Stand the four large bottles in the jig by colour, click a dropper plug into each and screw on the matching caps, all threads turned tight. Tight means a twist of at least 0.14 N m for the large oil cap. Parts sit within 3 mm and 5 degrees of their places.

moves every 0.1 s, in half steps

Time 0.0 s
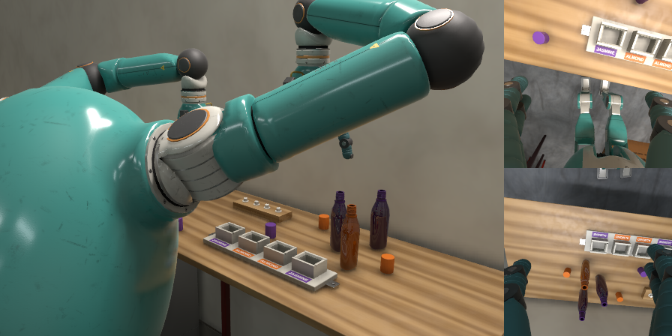C515 R526547461500600500417500557126t500425646i512574647m488574647e556503393 L465571522500600500583500444126t500575645i512426647m488426647e396523549

hold
R500492500e507508507 L500492500e502508504
R498474499501500498500e515516517 L500474500501500498500e507512500
R499462497e517514522 L500460500e508504495
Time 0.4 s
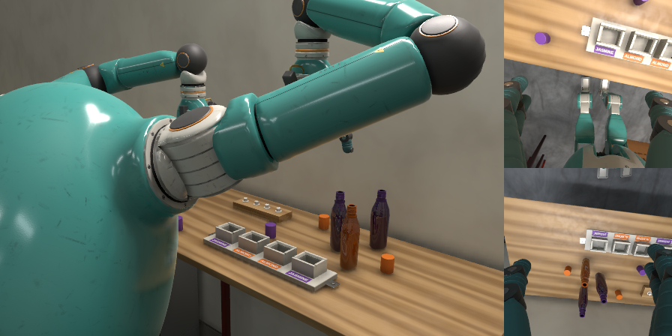C515 R526543460501600501417501556126t500425646i512574647m488574647e558505395 L465567522501600501583499444126t500575645i512426647m488426647e397525549

R501462498e516512524 L500460500e505496492
R502476501e515522528 L500476500e505502492
R501496503499500502500e513538532 L502498501499500502500e508516495
Re509534523 Le504520500
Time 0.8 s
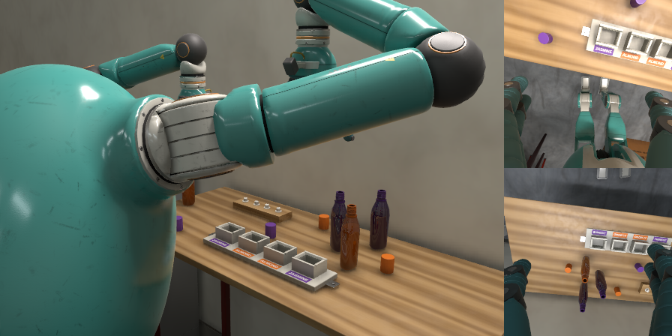C515 R526540461500600500417500557126t500425646i512574647m488574647e561509401 L465563522500600500583500444126t500575645i512426647m488426647e398525547

R502504501 L500504500
hold
hold
R492502509498502499500t500504500i500496500m500496500 L489498502500498500500
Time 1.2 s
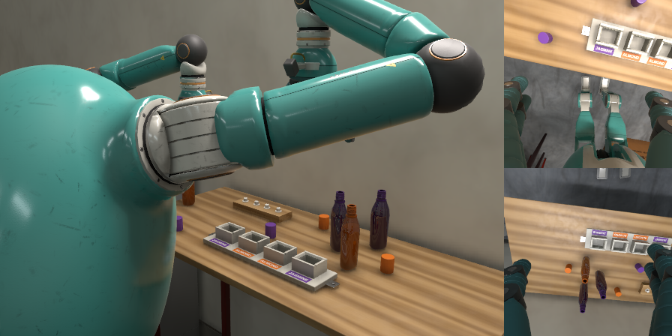C515 R526540461500600500418500557126t500425646i512574647m488574647e561511402 L465563522500600500583500444126t500575645i512426647m488426647e398527548

R483506520498504499500t500512500i500488500m500488500e497492524 L475496503500496500500e470482502
R467512538500508500500e492482540 L451494507500492500500e442462501
R451516554500512500500t500510499i500490499m500490499e488476556 L431490508500488500500e416452499
R437522569500516500500t500507499i500490499m500490499e483484584 L408488511500486500500e398460493
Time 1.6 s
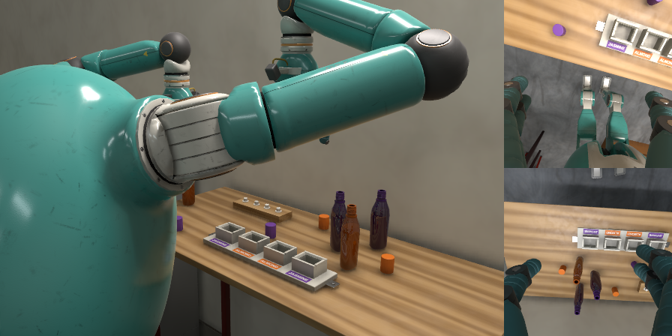C515 R518543470501600499422501562105t500438646i512560647m488560647e560508411 L453561524501600501587500450126t500575645i512426647m488426647e387520548

R431526579500518500500t500506500i500489500m500489500e477496599 L397488513499484502500e388472486
R427528582502518501500t500506500i500488500m500488500 L392488514499482502500e379484478
R426526583502518501500t500506500i500487500m500487500 L392486514499482502500e378480465
R427528582500518500500t500507500i500488500m500488500 L391486512499484502500
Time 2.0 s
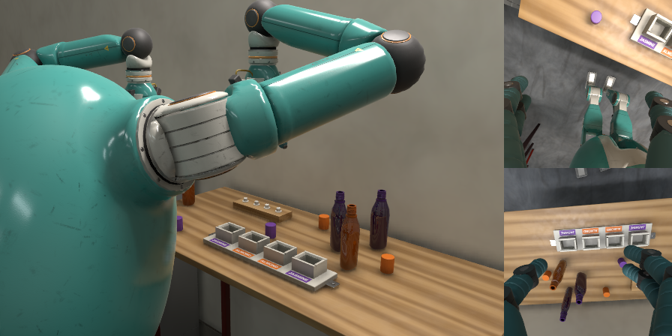C515 R502549488500600499431501572083t500446645i512546646m488546646e554508433 L430559527500600500592500461126t500575645i512426647m488426647e361515543

R427526582502518501500t500508500i500488500m500488500 L391486512500484500500
R427530582502518501500t500509500i500488500m500488500 L390488513499482502500
R427526582502518501500t500509500i500488500m500488500 L392486514499482502500
R427526582500518500500t500509500i500488500m500488500 L392486514499482502500
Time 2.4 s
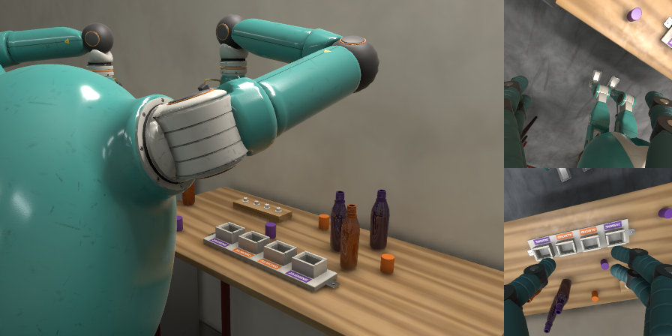C515 R486555505500600499442501581059t500456645i512532647m488532647e542510453 L406556530500600500596500474126t500575645i512426647m488426647e335508526

R427528582501518498500t500509500i500495500m500495500 L391486512500482500500
R427528582503518499500t500512500i500495500m500495500 L393486513500482500500
R427526582502518501500t500512500e418504559 L394486514500484500500
R427526582502518501500t500508500i500499500m500499500 L404486513500486500500e461486400
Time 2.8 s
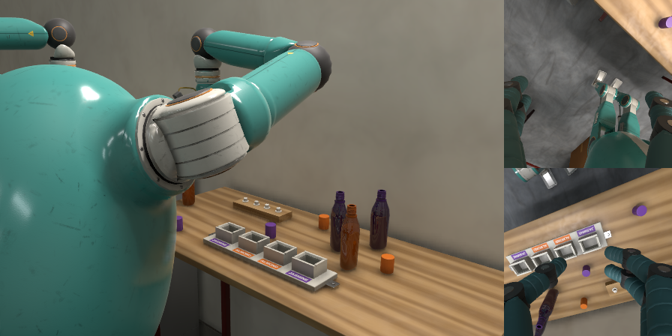C515 R471561523500600498453501588041t500469646i512526647m488526647e524511468 L383553533501600500599499486126t500575645i512426647m488426647e319499499

R428526580503518499500t500509498i500491498m500491498 L418488510502486501500e472500425
R435524573503516499500t500503500i500499500m500499500 L444492507501490503500
R446520563502514501500t500509498i500493499m500493499 L466496505499494502500
R462516545502510501500t500500501i500503501m500503501 L485498502
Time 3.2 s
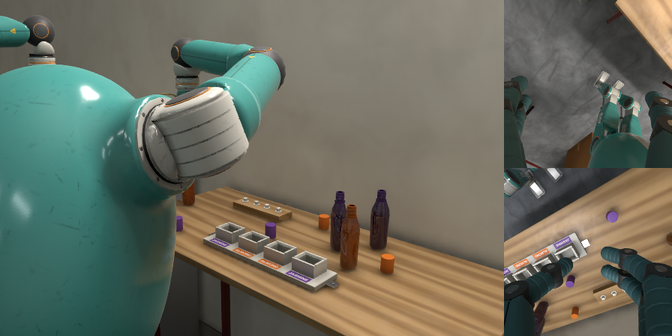C515 R458566538500600499464501593028t500476644i512521646m488521646e504514478 L372552534500600500600500492126t500575645i512426647m488426647e315499488

R477508528
R491502514t500497501 L500500500
R497500505
hold
hold
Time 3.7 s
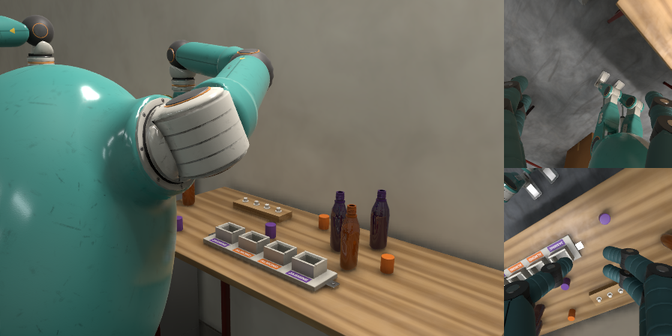C515 R456567540500600500465500593034t500474645i512525647m488525647e498515479 L372552534500600500600500492126t500575645i512426647m488426647e314499487

R501500498500502500500
B501502499
B504506498
R499500502 B507512496
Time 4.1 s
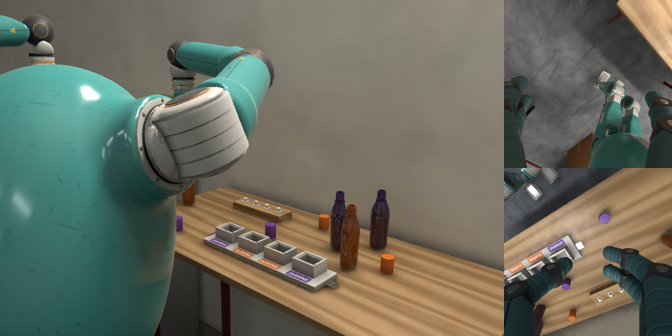C515 R456566541500600500466500594034t500474645i512525647m488525647e498515480 L372551535500600500600500492126t500575645i512426647m488426647e314499489

B509516494
B511520492
B514524491
B516528490
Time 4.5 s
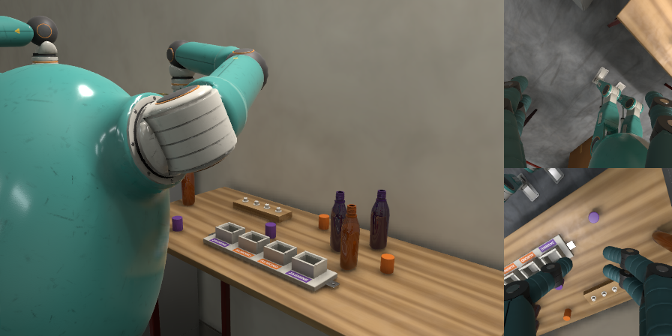C515 R454566549500600500468500595034t500474645i512525647m488525647e495515487 L370551545500600500599500490126t500575645i512426647m488426647e312499500

B517531489
B519533487
B520535486
B521536486
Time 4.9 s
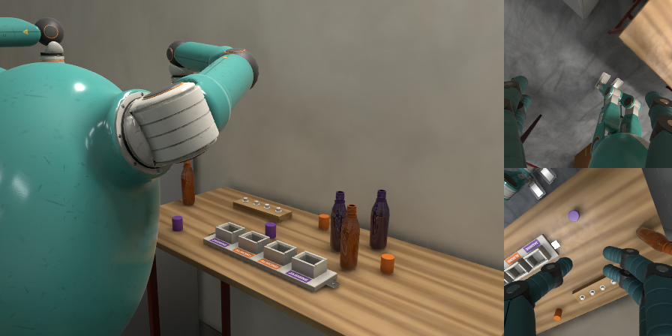C515 R452567562500600500471500596034t500474645i512525647m488525647e491515499 L368552561500600500599500486126t500575645i512426647m488426647e308499518

B522537486
B522538486
B522538486
B521537486
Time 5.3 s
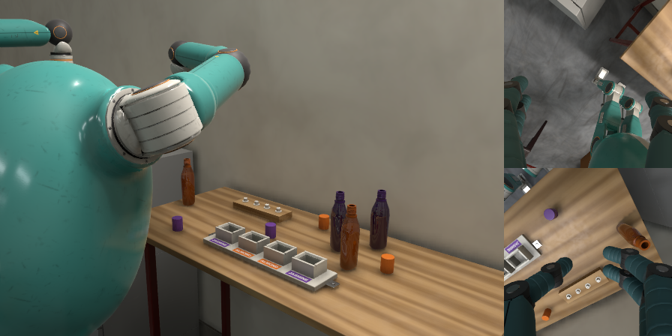C515 R450567578500600500475500597034t500474645i512525647m488525647e486515513 L366552581500600500598500482126t500575645i512426647m488426647e304499540

B520535487
B519533488
B518530489
B516527489
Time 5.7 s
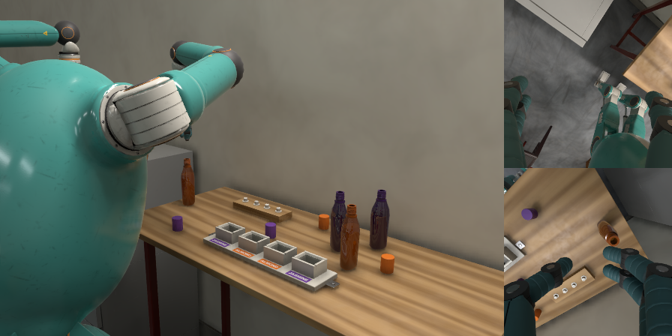C515 R449567592500600499479501598034t500474645i512525647m488525647e482515526 L365552598500600500598500478126t500575645i512426647m488426647e302499560

B514524490
B511521492
B509516494
B507512496
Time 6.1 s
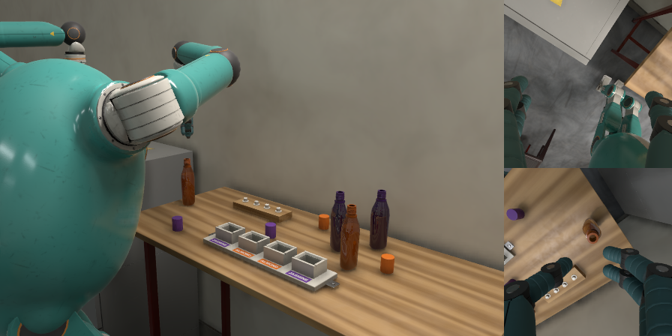C515 R449567601500600499481501598034t500474645i512525647m488525647e480515534 L365552609500600500597500476126t500575645i512426647m488426647e301499572

B504507498
hold
hold
hold
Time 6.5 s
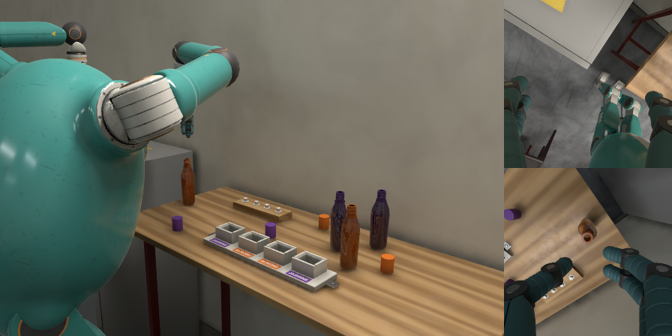C515 R448567603500600499482501598034t500474645i512525647m488525647e480515535 L365552611500600500597500475126t500575645i512426647m488426647e300499574

hold
hold
R500514500
R498530499
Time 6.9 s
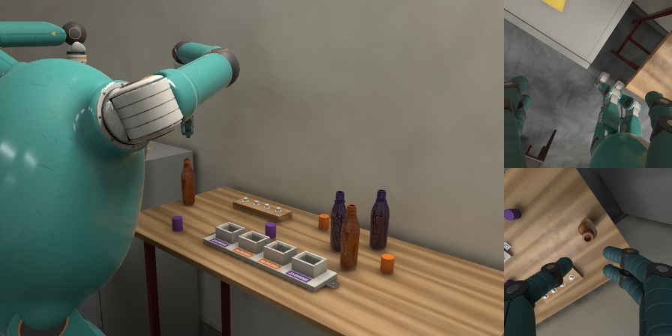C515 R448568603500600500482500598034t500474645i512525647m488525647e480515535 L365552611500600500597500475126t500575645i512426647m488426647e300499574

R497554498
R494576498
R494584498
R497576498t500504500i500496500m500496500
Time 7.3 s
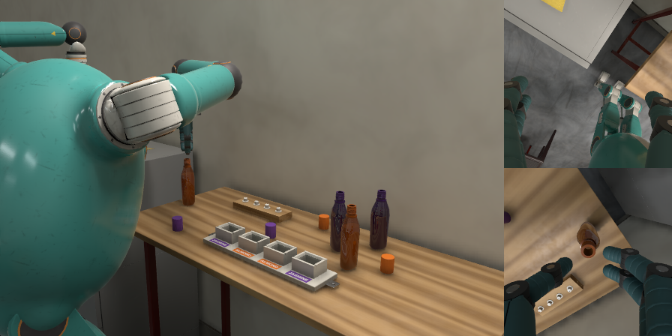C515 R447582602500600499482501598034t500474645i512525647m488525647e482524536 L365552611500600500597500475126t500575645i512426647m488426647e300499574

R498554499t500505500i500495500m500495500
R500534500t500505500i500495500m500495500
R500516500t500505500i500495500m500495500e500500500
Rt500505500i500495500m500495500e500494500
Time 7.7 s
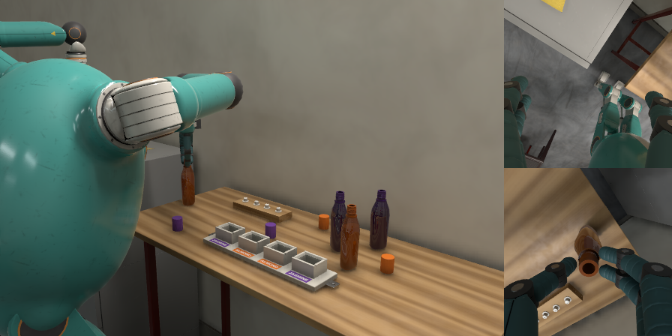C515 R447591602500600499482500598023t500479645i512520647m488520647e482528536 L365552611500600500597500475126t500575645i512426647m488426647e300499574

Rt500505500i500495500m500495500
Rt500505500i500495500m500495500
Rt500505500i500495500m500495500
Rt500502500i500495500m500495500
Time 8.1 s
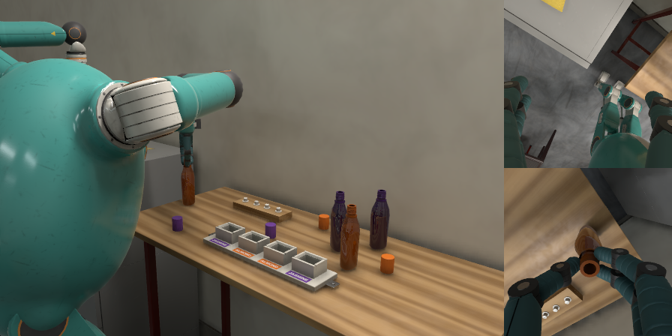C515 R447590602500600500482500598013t500484646i512515647m488514647e482528536 L365552611500600500597500475126t500575645i512426647m488426647e300499574

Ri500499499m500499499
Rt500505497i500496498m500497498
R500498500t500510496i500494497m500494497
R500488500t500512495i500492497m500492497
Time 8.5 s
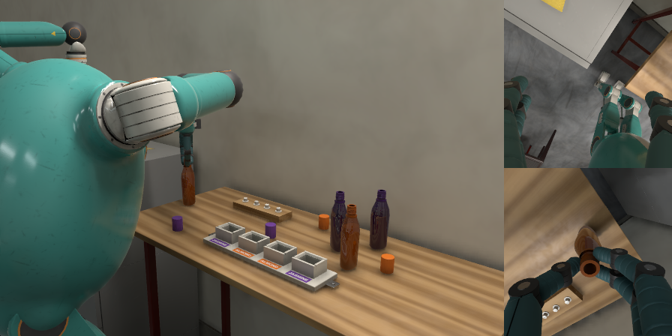C515 R447590602500600499482500598011t500486645i512514647m488513646e482528536 L365552611500600500597500475126t500575645i512426647m488426647e300499574

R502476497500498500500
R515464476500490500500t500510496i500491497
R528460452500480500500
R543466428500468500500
